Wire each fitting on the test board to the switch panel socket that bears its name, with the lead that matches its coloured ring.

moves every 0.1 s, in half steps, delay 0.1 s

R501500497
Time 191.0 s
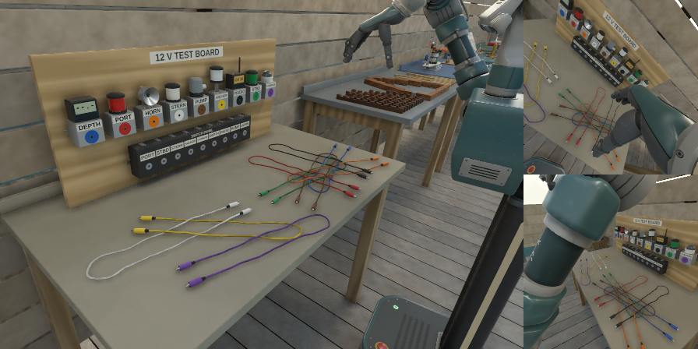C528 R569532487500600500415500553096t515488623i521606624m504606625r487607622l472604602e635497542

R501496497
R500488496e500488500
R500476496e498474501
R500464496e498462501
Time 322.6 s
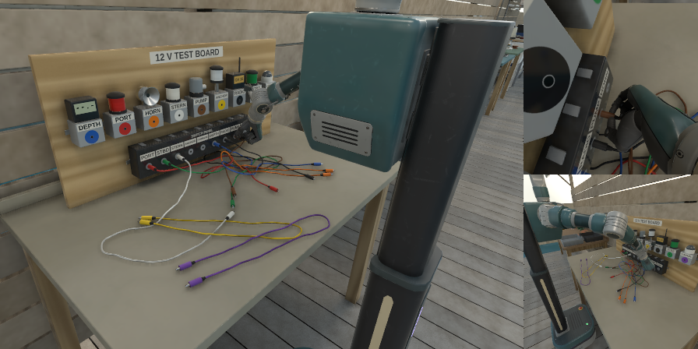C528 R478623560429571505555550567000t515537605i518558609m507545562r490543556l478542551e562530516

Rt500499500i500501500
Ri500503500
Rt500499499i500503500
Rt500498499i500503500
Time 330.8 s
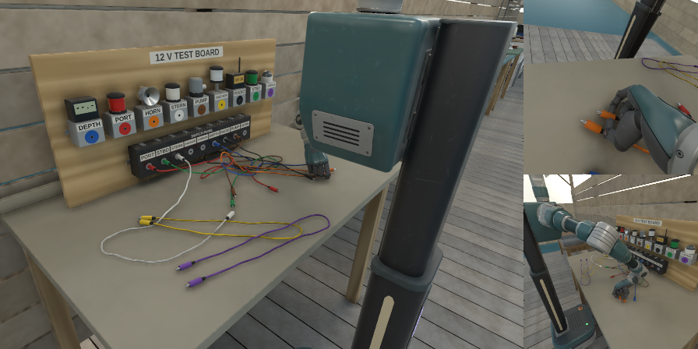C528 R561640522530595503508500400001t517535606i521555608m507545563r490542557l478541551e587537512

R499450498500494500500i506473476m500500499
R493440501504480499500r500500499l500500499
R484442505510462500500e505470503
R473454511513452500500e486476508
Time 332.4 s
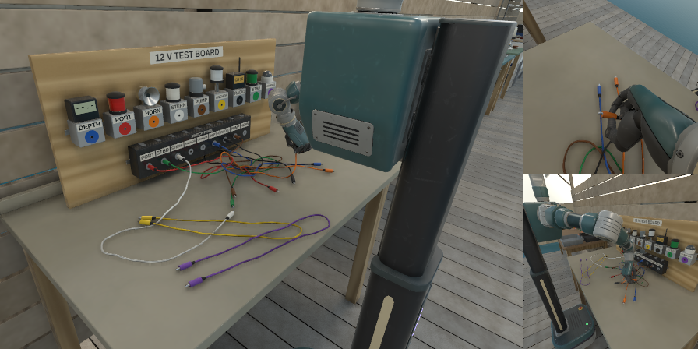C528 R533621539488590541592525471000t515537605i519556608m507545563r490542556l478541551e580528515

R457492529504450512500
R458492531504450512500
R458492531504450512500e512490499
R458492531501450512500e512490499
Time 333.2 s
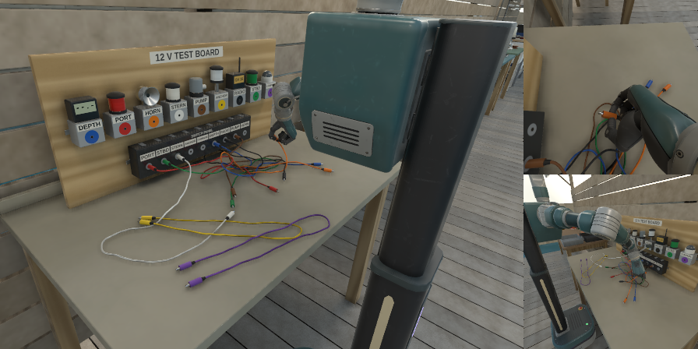C528 R513619551449583520582541540000t515537605i519556608m507545563r490542556l478541551e584525515

R456504535496450511500
R450506540496458508500
R442510546498470507500
R445516541498484504500
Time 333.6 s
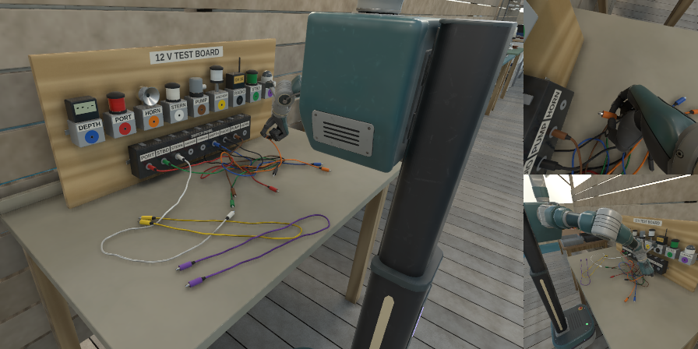C528 R503620558439579497560548564000t515537605i519556608m507545563r490542556l478541551e581526515

R458516531
R477508516
R492502503
hold
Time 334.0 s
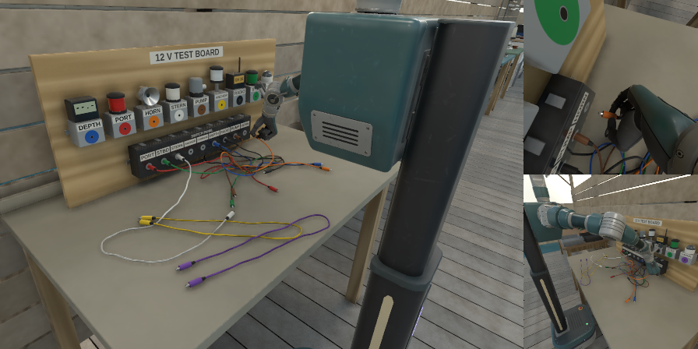C528 R493623566438578492555550567000t515537605i519556608m507545563r490542556l478541551e571530516

hold
hold
hold
hold
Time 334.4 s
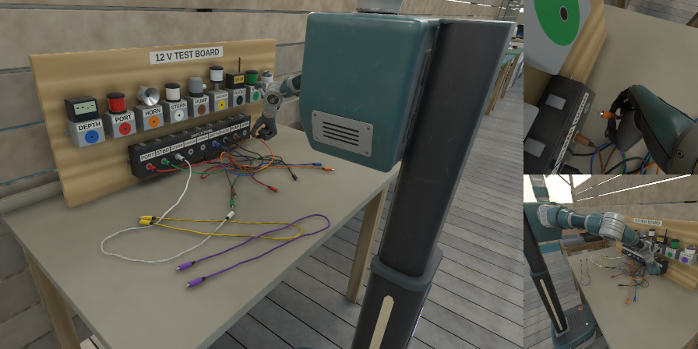C528 R493623566438578492555550567000t515537605i519556608m507545563r490542556l478541551e570530516

R501498494
hold
hold
R496500498499504498500
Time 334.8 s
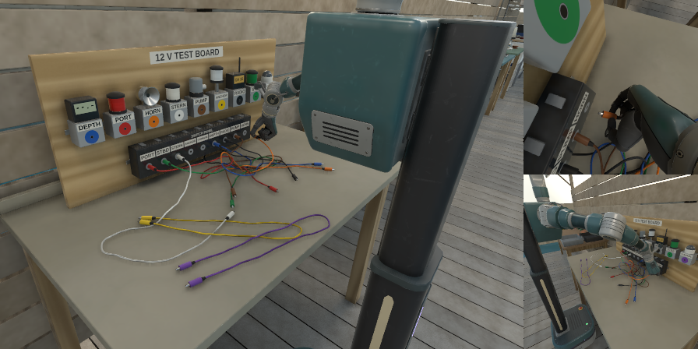C528 R493623565438578492555550567000t515537605i519556608m507545563r490542556l478541551e570530516

R492502499498510497500
R488504501496514495500
R488504501497514492500
R488504501495514494500
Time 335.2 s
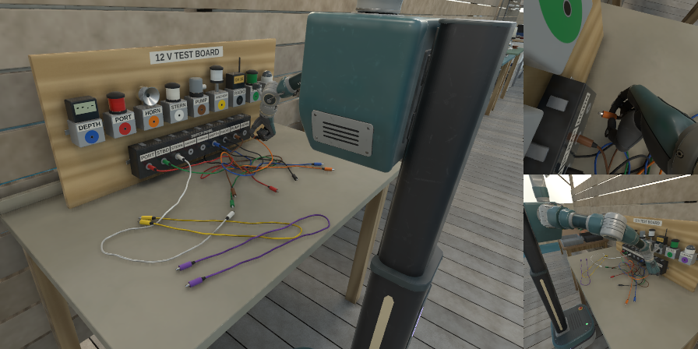C528 R492624566440579494560550563000t515537605i519556608m507545563r490542556l478541551e567530516

R488504501496516495500
R490504500496514495500
R492504499498508497500
R496502498499504498500
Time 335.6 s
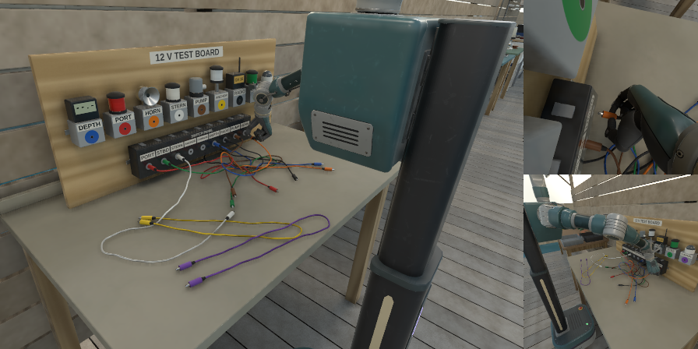C528 R489625567443582498568549555000t515537605i519556607m507545563r490542556l478541551e561532516

hold
hold
R499496498
R497496502
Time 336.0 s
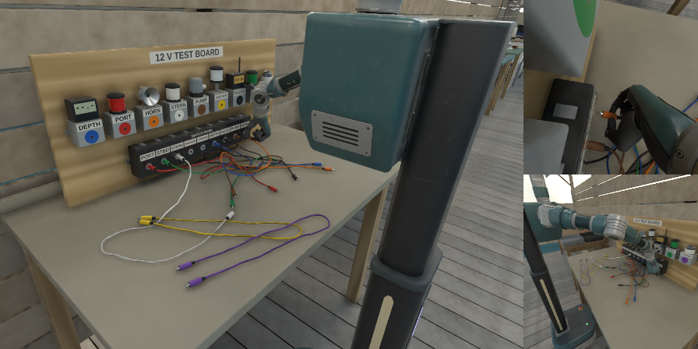C528 R489626567443582499569549553000t515537605i519556607m507545563r490542556l478541551e559532516

R495496504
R495496504
R496496501
R497496500
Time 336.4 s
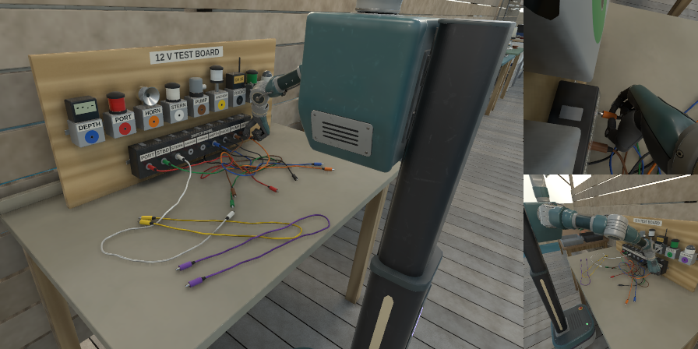C528 R488626569443582499569549553000t515537605i519556608m507545563r490542556l478541551e558533515

R498494501502500503500
R500492500505502503500
R500490500505502503500
R500488500505502503500
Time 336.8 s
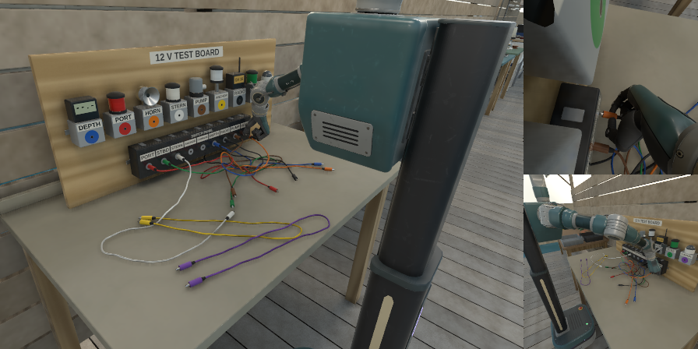C528 R488625569442581501569549553000t514537605i519557608m507545563r490542556l478541551e558533515

R500488500507502505500
R498488501507502505500e503494500
Re497494500
hold
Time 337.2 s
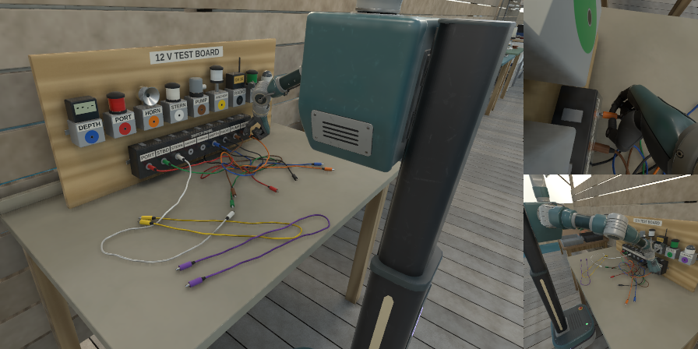C528 R487624570440580504568549554000t513537605i519557608m507545563r490542556l478541551e560532516

R499494498t509528478i508470475
hold
hold
hold
hold
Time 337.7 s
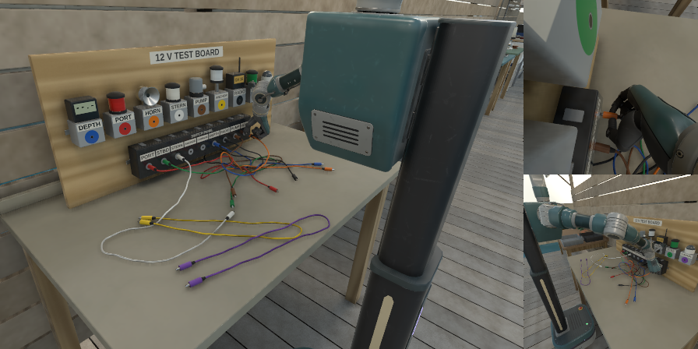C528 R487624570440580504568549554000t513538605i518557608m507545563r490542556l478541551e560531516

R496492501
R491490502500502500500
R487490503
R484488502
R484488502
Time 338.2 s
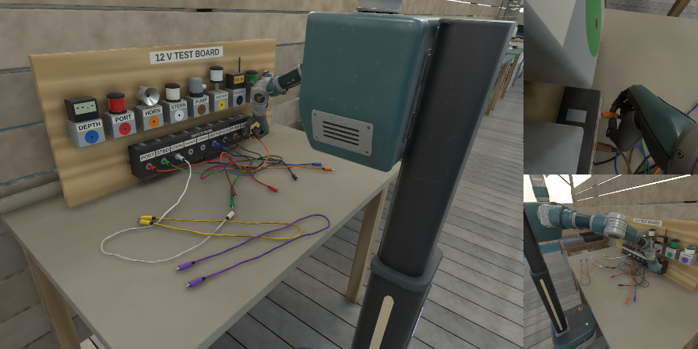C528 R487623571440580505569549553000t513538605i518558608m507545563r490542556l478541551e558531516

R481488502
R480488503
R480488503
hold
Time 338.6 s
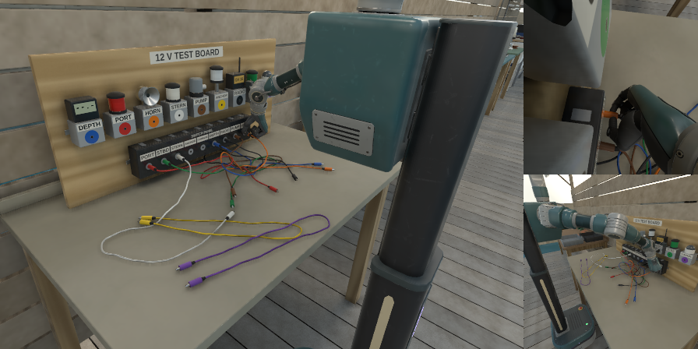C528 R486623571441580505570548553000t513540605i518559608m507545563r490542556l478541551e557531515

hold
hold
hold
R490492500
R497494500
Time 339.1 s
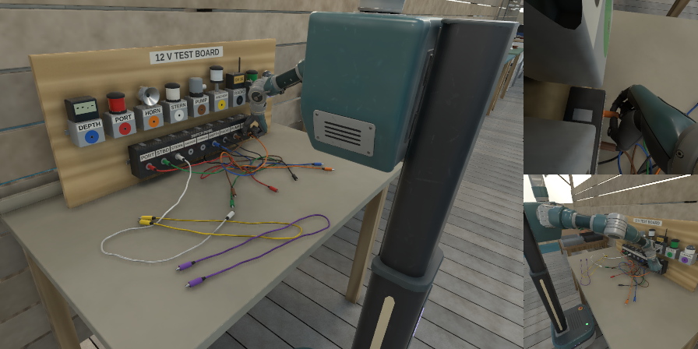C528 R485623571441580505570548553000t512540604i518560608m507545563r490543556l478541551e556532515

R503496498
R506496495
R505496496
hold
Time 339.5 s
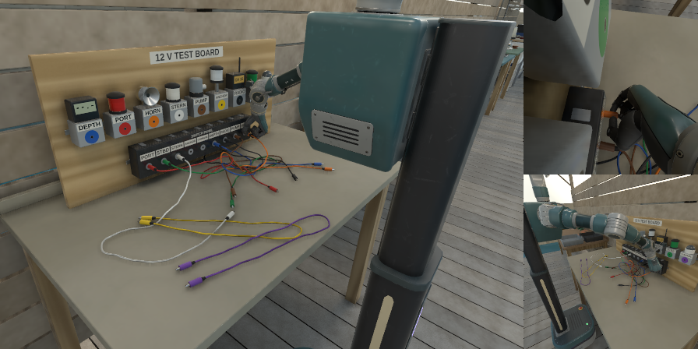C528 R486623571440580504569549554000t513540605i518560608m507545563r490542556l478541551e558531516

R502496496
hold
Rt509526480i508469477r500501500
Rt508519488i506475483m500500503r500500502l500499501
Rt505504497i502491494m499499506r500499504l501498505
Rt504491502i499504499m499499510r500498508l501497506
Rt504490502i499507499m500499508r500498507l501499506
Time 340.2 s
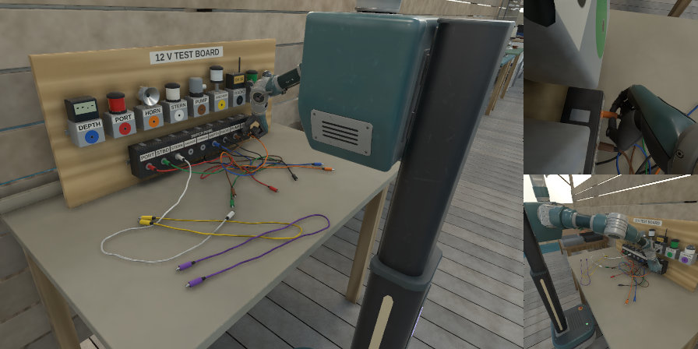C528 R486623571440580504569549554000t514538606i518558608m507544566r490542558l478540552e558531516

Rt503490502i499508500m500499504r500499506
Rt501495500i500504501m500500502l500501503
Rt500500499i500501500r500500502
R505496496t499499499i500501500
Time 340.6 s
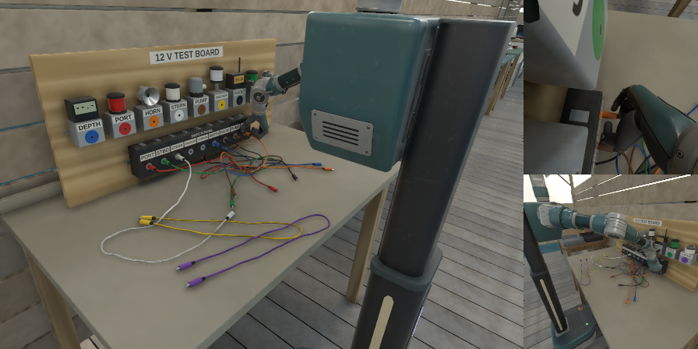C528 R486623571440580505569549554012t518527607i517566608m506543573r490540566l479539559e559531516

R519482492r500500501
R536464484
R556452468500498500500r500500499
R568446451502494499500r500500499
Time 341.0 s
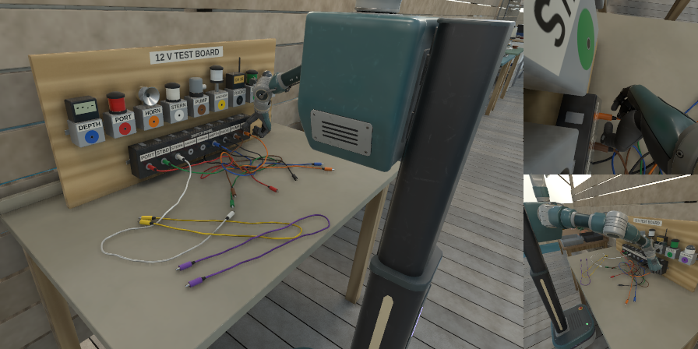C528 R490619570440580505569549554014t517526606i517567608m506543574r490540567l478539560e564528516

R574450436503488498500
R570456427505480496500
R557464417505474493500
R540472405507472492500
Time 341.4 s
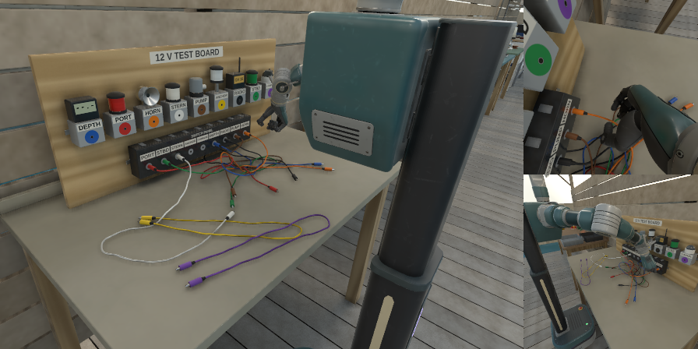C528 R505609558441581502565547560014t517526606i517567608m506543574r490540566l478539560e586522515

R515484396508472494500
R494496393508472494500e521496494
R480504394506472495500e496500501
R470506394508472497500e482502506
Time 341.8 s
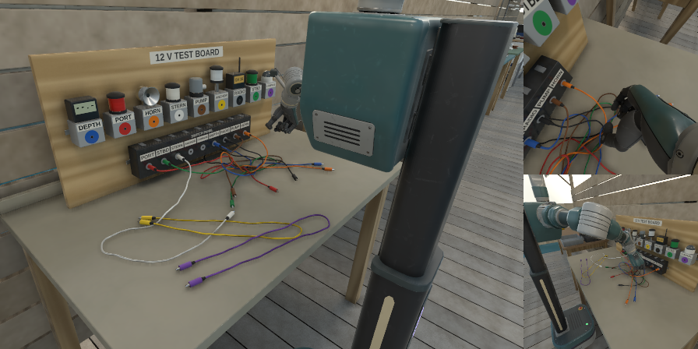C528 R510605540444583495555541573014t517526606i517567608m506543574r490540566l478539560e597521511

R467510394508472497500e467506510
R465510395508472497500e457506513
R465510395508472497500
R467510394509474498500
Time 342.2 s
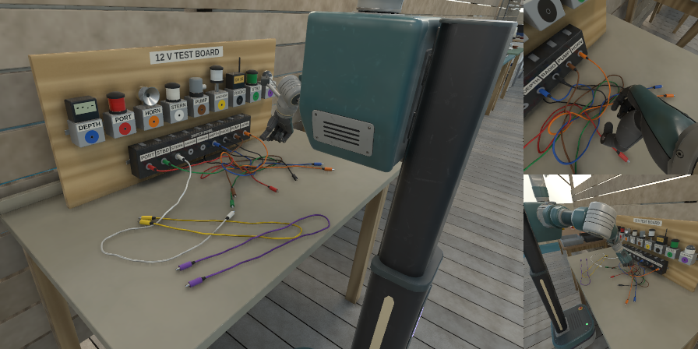C528 R504607515449585489538534586014t517526606i517567608m506543574r490540566l478539560e590522513

R467508394509474498500
R467508394509472498500
R465510395509472498500e412520508
R467510394510472500500
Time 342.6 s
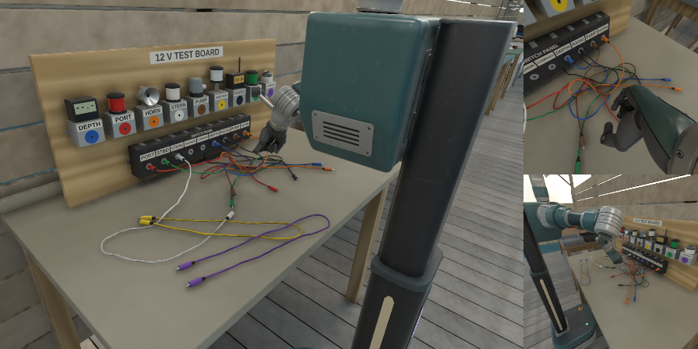C528 R497609493453587484520528594014t517526606i517567608m506543574r490540566l478539560e576526516

R467510394510472500500
R467510394508472501500
R467508394508472501500
R467508394508472501500e394536469
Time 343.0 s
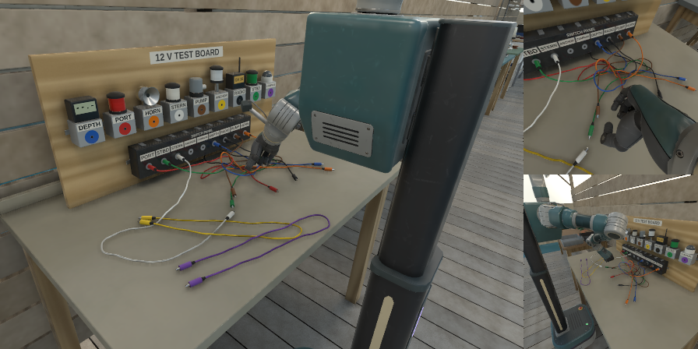C528 R490612471457588481501521598014t517526606i517567608m506543574r490540566l478539560e554533515

R467510394508472501500e392534460
R467510394508474501500
R468510395510474503500
R468510395508472504500
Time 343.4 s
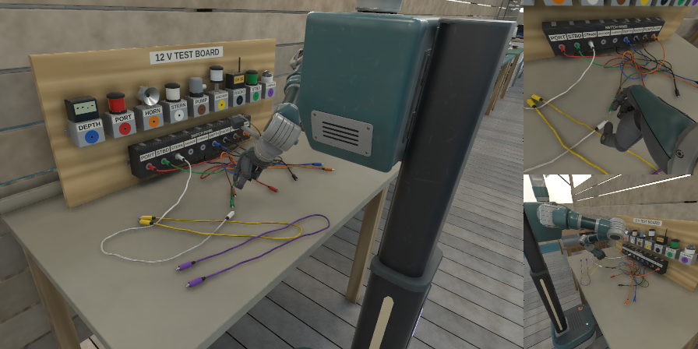C528 R484614449460589478481515597014t517526606i517567608m506543574r490540566l478539560e531541506

R468514395508472504500
R468518395508472504500
R469528397508472504500e427526423
R472536403507472505500e427512417
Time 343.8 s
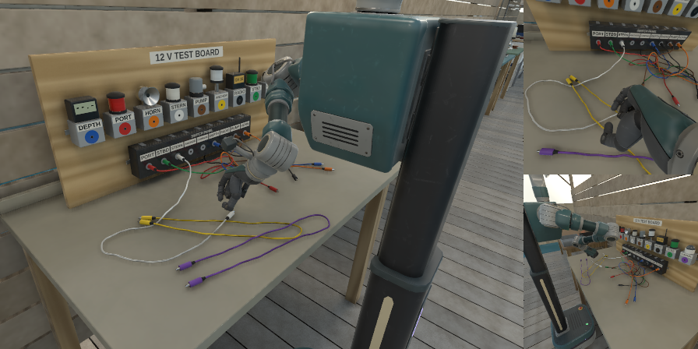C528 R477617427462589476461508592014t517526606i517567608m506543574r490540566l478539560e513549491

R475542413507474505500e430500418
R477542426507478505500e441496422
R482534445505484503500e457494439
R490524465502488503500e473494460
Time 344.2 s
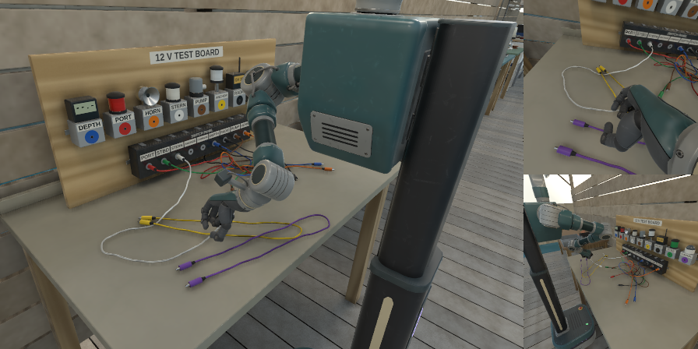C528 R472625408463589474444502583014t517526606i517567608m506543574r490540566l478539560e499550474

R496512482e488496481
hold
hold
hold
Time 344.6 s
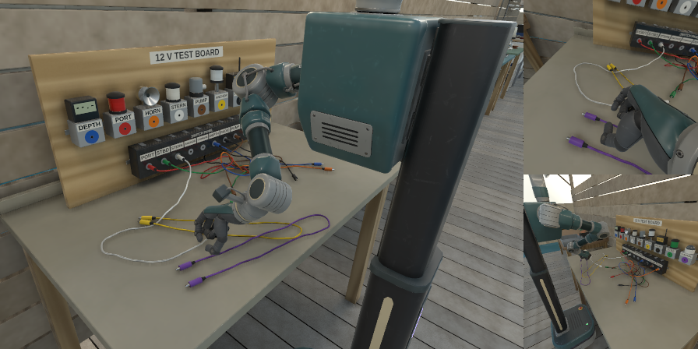C528 R470628404464589473440500580014t517526606i517567608m506543574r490540566l478539560e496550468

hold
R502500499
R503500500
hold
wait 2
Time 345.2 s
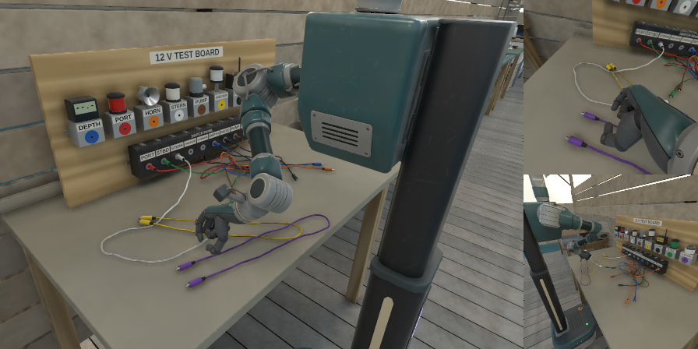C528 R471629404464589473440500580014t517526606i517567608m506543574r490540566l478539560e496550468

R491506492
R480514485502500499500
R470520478e499518483
R467522478e500520484
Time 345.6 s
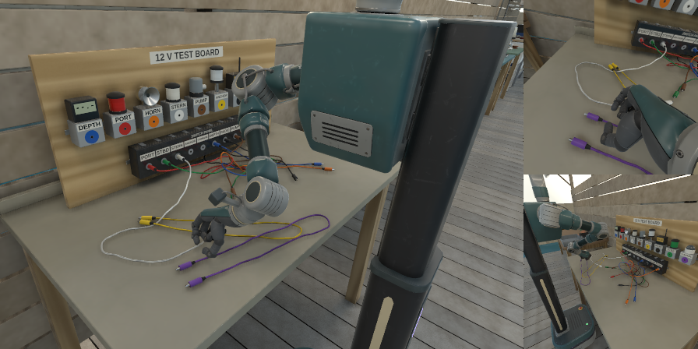C528 R468630402464589473440500580014t517526606i517567608m506543574r490540566l478539560e495551466

R468526479500498500500
R475532481
R487532490
R496528495e496504485
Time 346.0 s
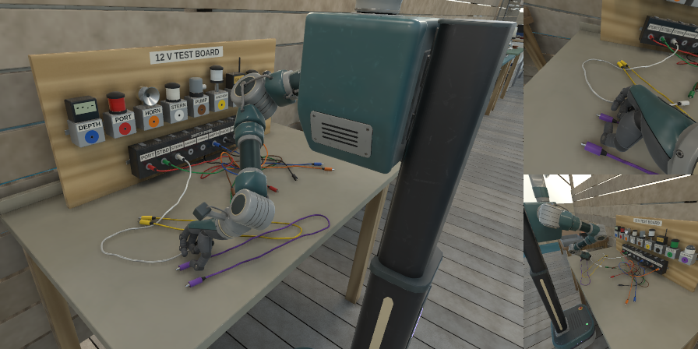C528 R462637398465590473439500579014t517526606i517567608m506543574r490540566l478539560e495555462

R500522497e494500487
R502516499e496500488
Re500502497
hold
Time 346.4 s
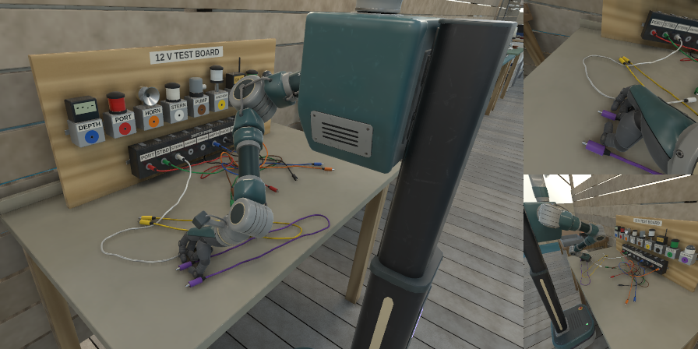C528 R461640398464589473439500579014t517526606i518567607m506543574r490540566l478539560e494555459

R502506499
Rt500502501i500498501
Rt500504501i500496501
Ri500495500
Rt499504500i500495500
Rt499503500i500495500
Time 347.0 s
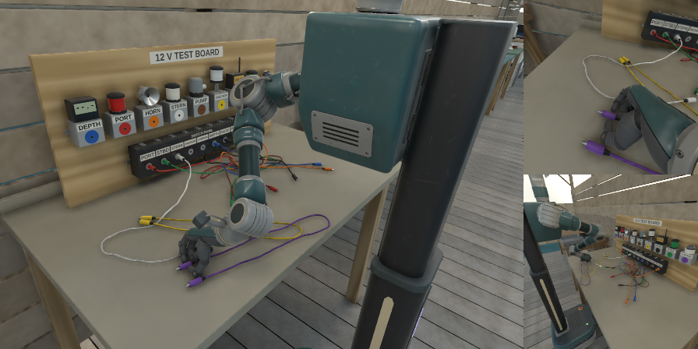C528 R461640398464589473439500579010t518529606i518564608m506543574r490540566l478539560e494555459

Ri500496500
Rt499503500i500496500
Rt499503500i500496500
Rt499504501i500496501
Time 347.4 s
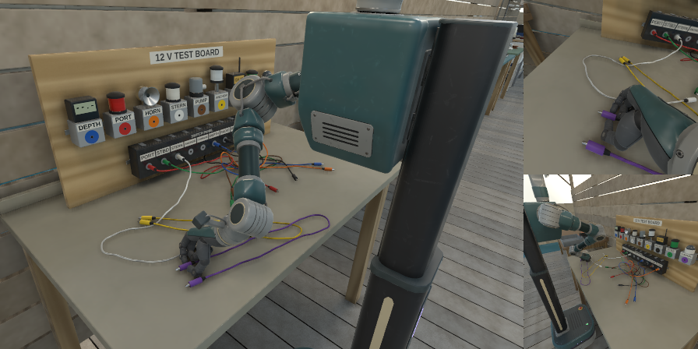C528 R461640398464589473439500579005t518531606i518560607m506543574r490540566l478539560e494555459

Rt499501501i500500501
Rt500503499i501497499m500500499r500500499l501500499
Rt500507496i501494496m500500497r500500497l501500497
Rt500510495i501491495
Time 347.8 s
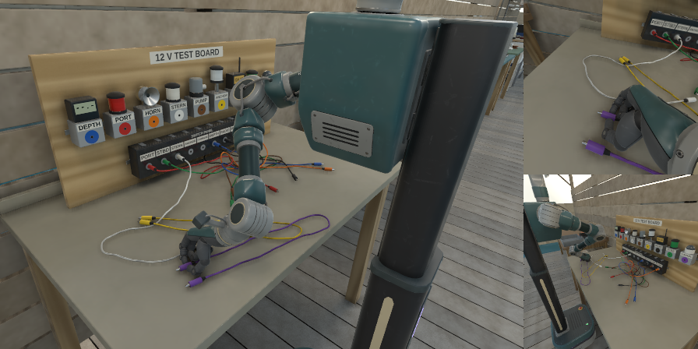C528 R461640398464589473439500579002t518533606i519558608m506543574r490540566l479539560e494555459

Rt500509496m500500497r500500497l501500497
Rt501509496i502491496m500500497r500500497
Rm500500497r500500497l500500498
Rt500509496m500500497r500500497l500500498
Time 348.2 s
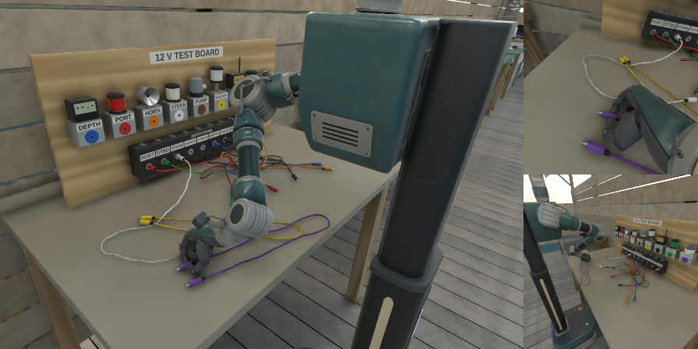C528 R461641398464589473439500580000t518535605i519557606m506543570r490540563l479540556e494555459

R502504499
Rm500500497r500501497l500501498
hold
hold
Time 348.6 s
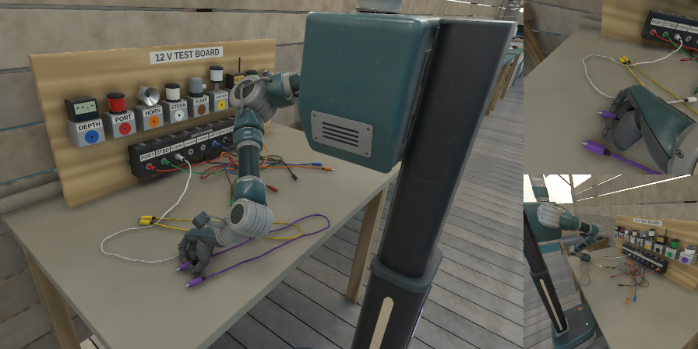C528 R461641398464589473439500580000t519535605i520557607m506543566r490540559l479540553e495556459

R502498499t501517491i502483490m500501499r500501499l500501499
R502490499t503526482i505476481r500502499e503498510
R502470499t503527481i505475480m500501499l500501499e506498518
R502450503502504499500t503525484i505477483m500501498r499501498l500501498e511500527
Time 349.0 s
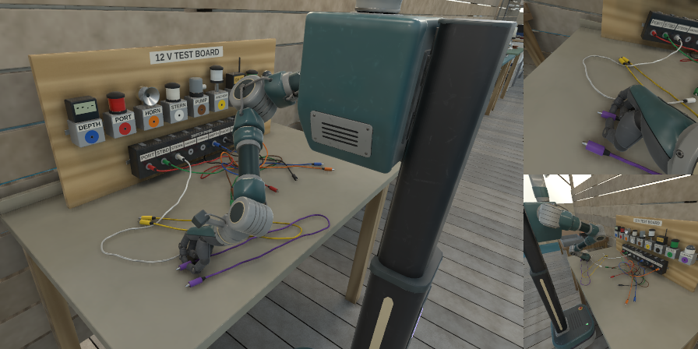C528 R461639398465590473439500579000t518535606i519557607m506544564r490542557l478541552e495555460

R504434525503514500500t503521487i505480487m500501497r499501498e523506543
R508430549501524502500t502516490i503483489l500501498e535512554
R511450575502530503500t503519488i505481487r500501499l500500499e535502557
R510476594504532502500t503522485i505479484e526486553
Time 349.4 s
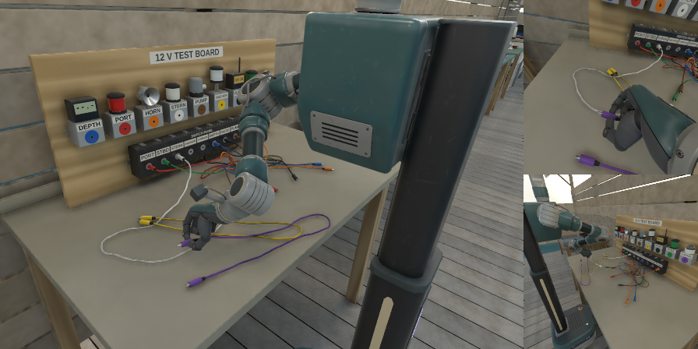C528 R462626405462590478449499586001t518535606i519557608m506545561r490543555l478543550e499556468

R510490599504532502500t503525482i505476481m500500501l500499501
R510492599504532502500t504527480i506475479r500500501
R511494598503534500500t504524483i506477482r500501500
R510494599504534499500t503520487i505480486m500501498r500501499l500501499
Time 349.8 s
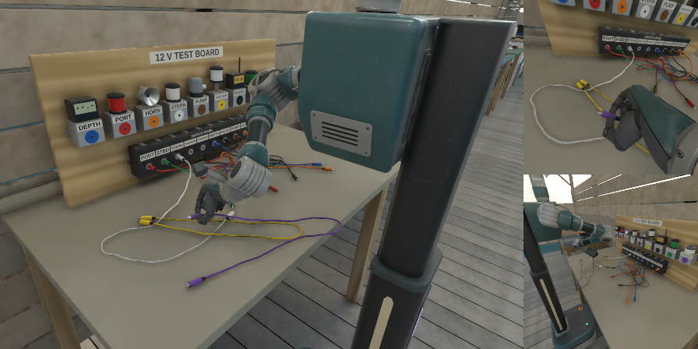C528 R464624424457590489468497595000t518536606i519557608m506545562r490543555l477542550e505554480

R510494599504532499500t502516490i503484489
R510494599506532501500t502514492i503485491m500500499l501500500e530474545
R511494598504532499500m500499501e511448537
R510492597504532499500m500499502r500499501e508442532
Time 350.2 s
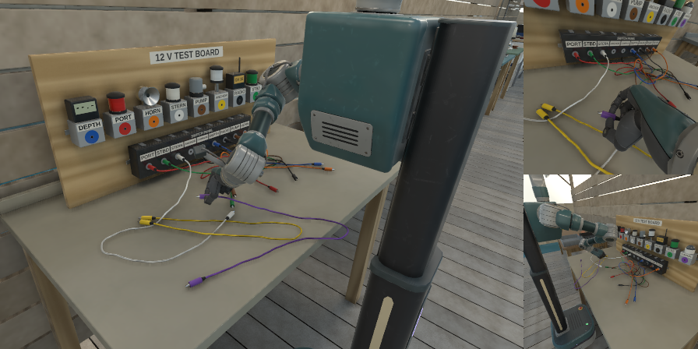C528 R465622446456590501491494599001t518535606i519557608m506546560r490544555l477543550e513550490

R508492598504534499500t502516490i503484489e522460534
R510494599504534499500
R510492599504532499500t502515492i503485491
R508492598503532498500
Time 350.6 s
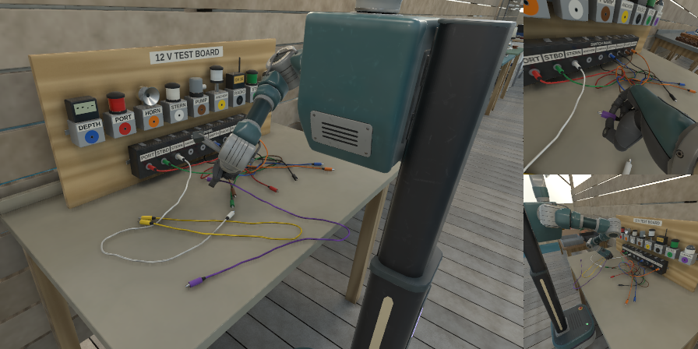C528 R467621471459590516518491598001t518535606i519557608m506545562r490543555l478542550e517541497

R508492598503532498500
R508492598504532499500
R508492598504532499500
R504494599502534499500
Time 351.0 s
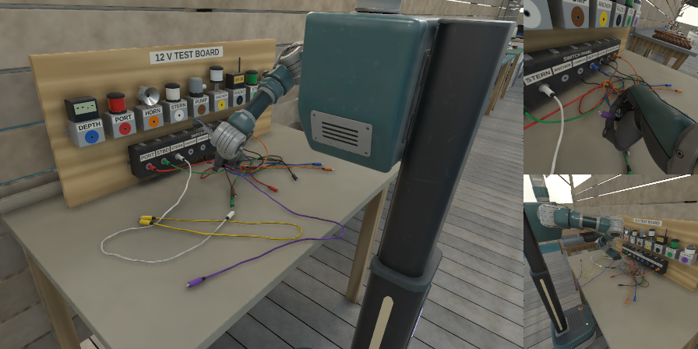C528 R469620493465590527540489591001t518535606i519556608m506545562r490543555l478542550e524538503

R493498597502532499500
R483504595503530498500
R469512580503522498500t502517490i503484489
R458518563502512499500t503520488i504482487
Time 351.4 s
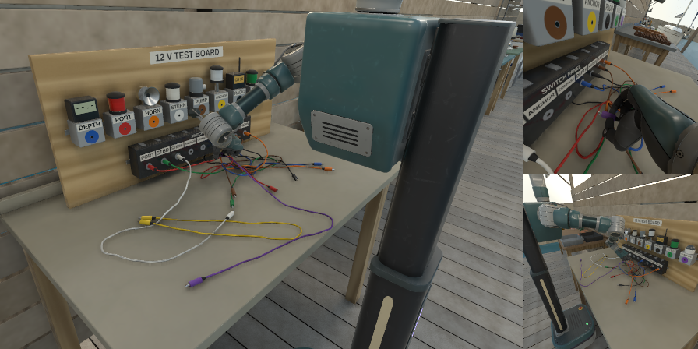C528 R468620512472590534558487581001t518535606i519556608m506545562r490543555l478542550e527537505

R461518544t503523484i505479484
R470514526t503526482i505476482
R483506511t504528479i506474479
Rt503525482i505477482
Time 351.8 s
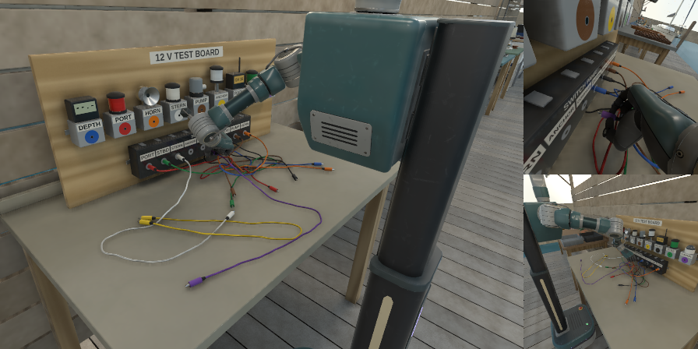C528 R459624523475590536562486577000t518535606i518556608m506545562r490543555l478542550e522540502

Rt503521486i505480486m500501498r499501498l500501499
Rt502517490i504483489
Rt501515491i503485491m500500499r500501499
Rm500499501r500500501l501499501
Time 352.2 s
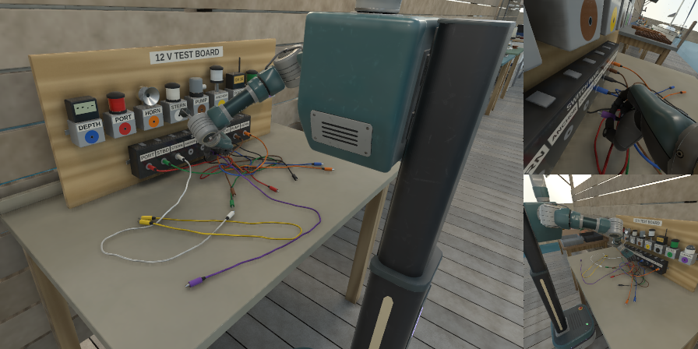C528 R459624523475590536562486577001t518535607i518557608m506546561r489544554l477543549e522540501

hold
R498498497
hold
hold
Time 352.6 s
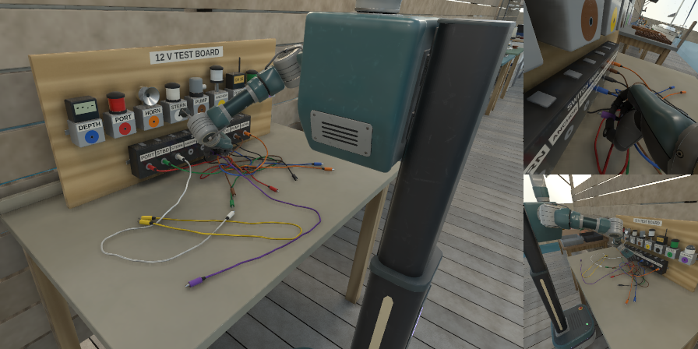C528 R459624523475590536562486577001t517535607i519557608m506545562r490544555l478542550e522540501

hold
R497498502501504502500
R493498508501506502500
R489498511501508502500
R489498511502510503500
